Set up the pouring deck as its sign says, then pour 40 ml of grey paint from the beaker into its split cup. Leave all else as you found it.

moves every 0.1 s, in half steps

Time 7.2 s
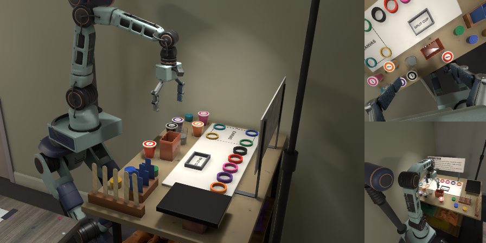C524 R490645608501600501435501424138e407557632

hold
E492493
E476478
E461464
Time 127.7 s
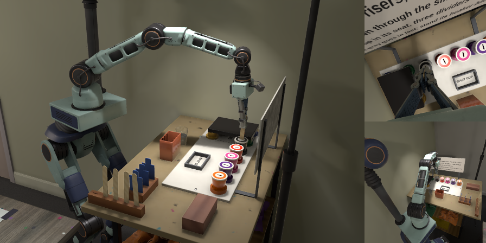C524 R568657595510599495451501413001e476574615

R500510500
R500512500
R500512500
R500512500
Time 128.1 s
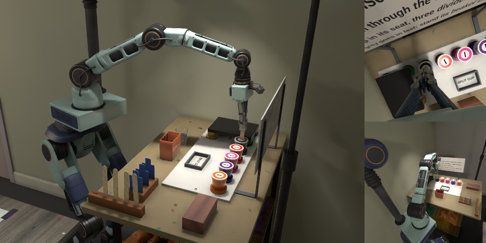C524 R568660595510599495451501413001e476575615

R498512501
R498512501
R500510500
R500510500
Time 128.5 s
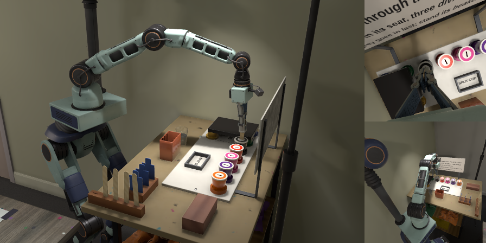C524 R568662595510599495451501413001e477575615

R500508500
hold
hold
R500500500500500500520
hold
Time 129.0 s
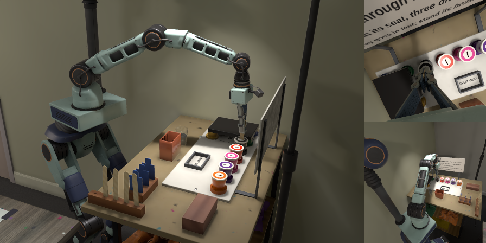C524 R568663595510599495451501413001e477575615

hold
hold
hold
hold
R500498500
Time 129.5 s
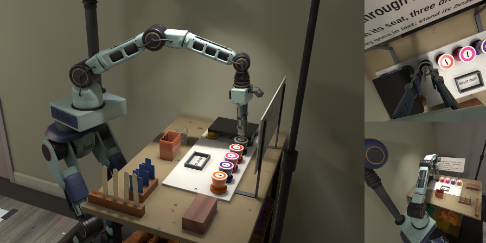C524 R568663595510599495451501413026e477575615

R500486500
R500472500
R500454500
R500444500
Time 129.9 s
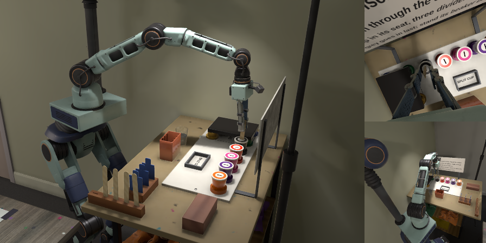C524 R568657595510599495451501413026e476574615

R500438500
R497436497
R481434487
R462434474
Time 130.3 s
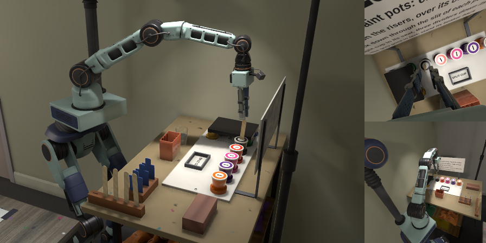C524 R566644594510599495451501413026e474570615

R440440457
R422454445501498502500
R412468436
R410476434501498502500
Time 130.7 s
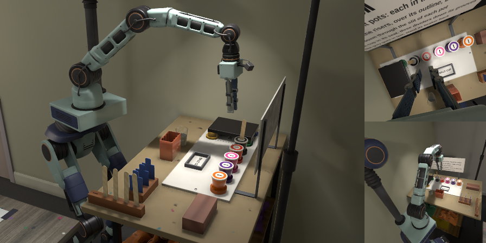C524 R551633582510599496452501412026e460556611

R410482437
R410486437500498503500
R408490434500496503500
R409494436
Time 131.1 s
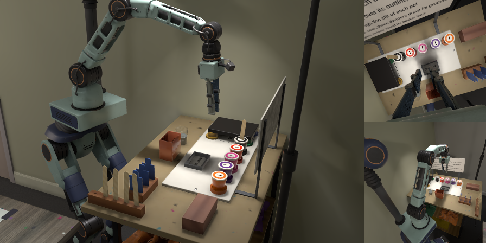C524 R534630570510599496453501412026e446546608

R408496434
R408496434500498503500
R408498434
R409502436501498502500
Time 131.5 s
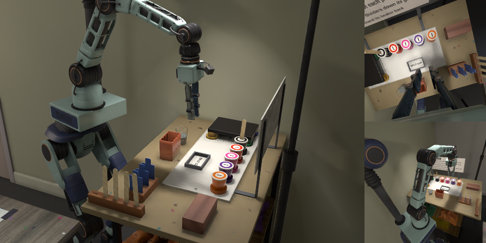C524 R511630554509600496455500411026e435540606

R409504436501498502500
R409504433500498503500
R410506434500498503500
R409508436
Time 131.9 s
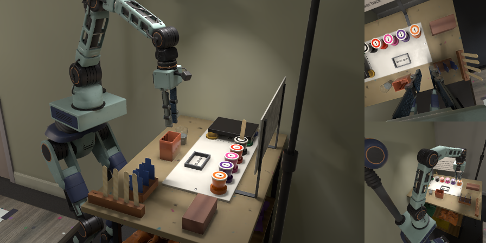C524 R492631540508600497456501410026e428538604

R408510434501498502500
R410512437501496502500
R409516436500496503500
R409518436500496503500
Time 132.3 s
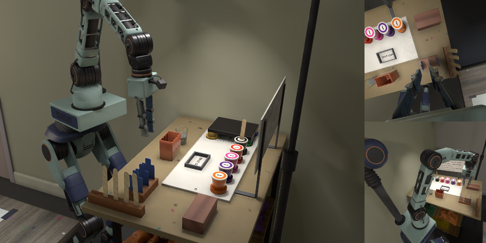C524 R472633526508600497459501409026e422538599

R409520436500496503500
R412524436
R413532437
R418536441
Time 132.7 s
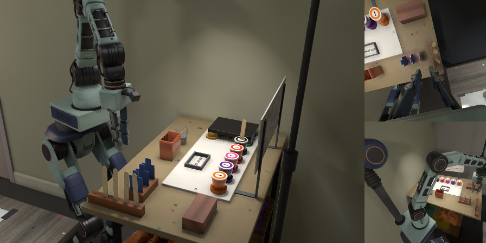C524 R453639512507600498460501408026e418541591

R433544452
R449554465
R474568482
R490578495
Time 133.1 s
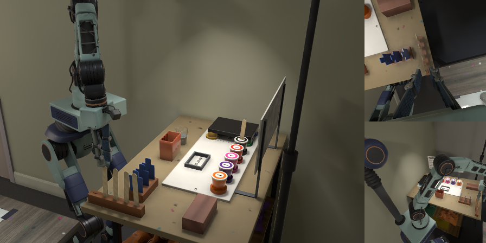C524 R442650504507600498460501408026e416546584

R500574500
R501562502
R501544502
R501530502
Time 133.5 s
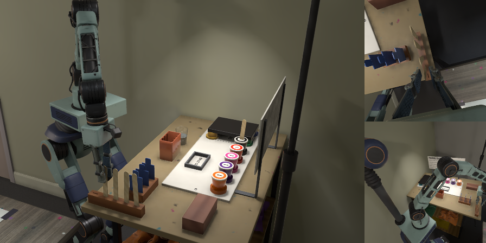C524 R442664504507600497460500408026e418549579

R500516500
hold
hold
hold
hold
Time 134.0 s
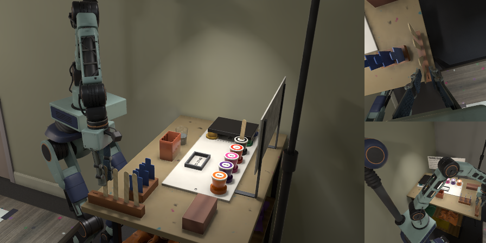C524 R442666504507600497460500408026e418550578

R500498500500500500474
hold
R500500500
hold
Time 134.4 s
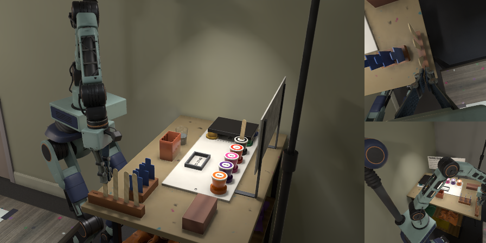C524 R442666504507600497460500408001e418550578

hold
hold
R500492500
R500480500
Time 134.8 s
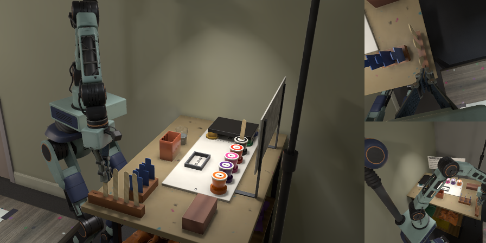C524 R442665504507600497460500408001e418550579

R500462500
R502446499
R503430500
R504414502
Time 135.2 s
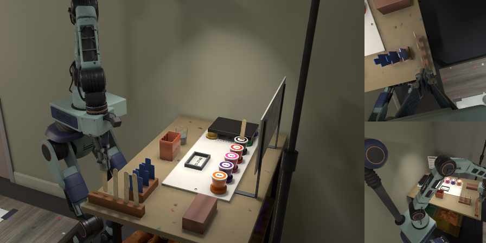C524 R442652504507600497460500408001e417546583

R518408511
R539414525502498499500
R562428536500496500500
R580448548500496500500
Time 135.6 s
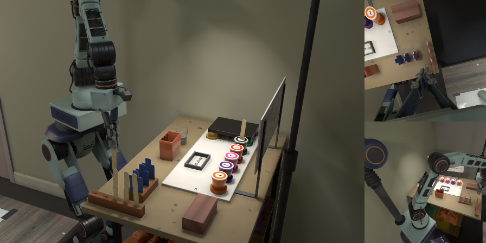C524 R452634510507600497462500408001e417541591

R591468554
R593484555501496502500
R596490558
R596494558502496499500
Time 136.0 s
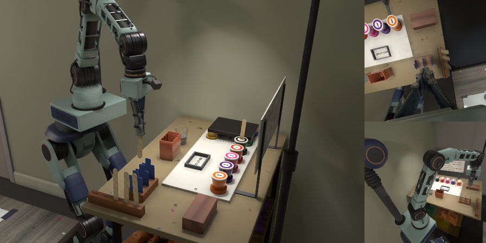C524 R472631523506600497464500407001e422540596

R596496558500496497500
R595500556500496497500
R595502556
R597504559500496500500
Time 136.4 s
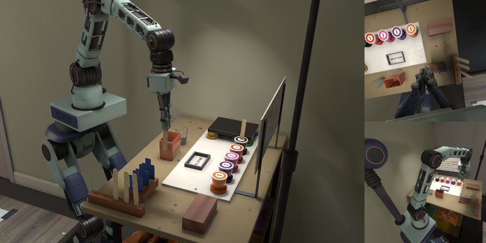C524 R493630535507600498466500406001e429540599

R597506559500496500500
R596506558500496500500
R596506558502496499500
R596506558
